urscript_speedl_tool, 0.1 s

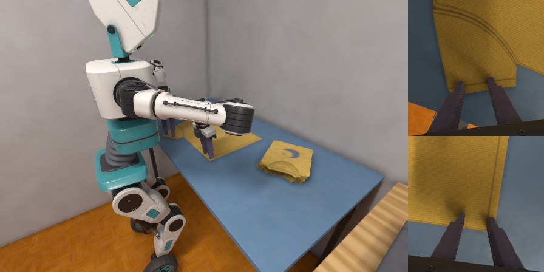R 3 535 755, 12 99 7, 52 0 -85, 40. L -227 536 976, 0 100 0, 89 -1 -45, 41. Base. Camera 555, -2 50 87, 100 4 0

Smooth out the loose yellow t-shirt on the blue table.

speedl(in_tool([-0.001, 0.000, 0.014, 0.00, 0.00, 0.00]), a=5) # right
rq_move(174) # right
speedl(in_tool([0.000, 0.000, 0.005, 0.00, 0.00, 0.00]), a=5) # left
rq_move(173) # left
set_base([0.000, 0.000, 0.00])
